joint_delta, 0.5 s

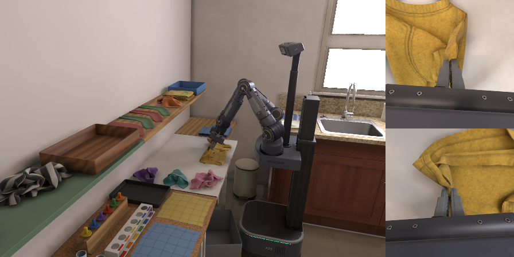R joints -6 52 -1 103 -78 20 -16, 539 -145 789, 36 0 -93, -93 -2 -36, 4. L joints -39 51 -28 112 -41 8 -33, 493 81 829, 39 0 -92, 92 -5 39, 2. Torso joints 506. Base. Camera 70 2009 1670, 27 -90 -33, -96 -29 1

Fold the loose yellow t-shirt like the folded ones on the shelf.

R435524409532263432779502 L343654346587548294558499 B500500500
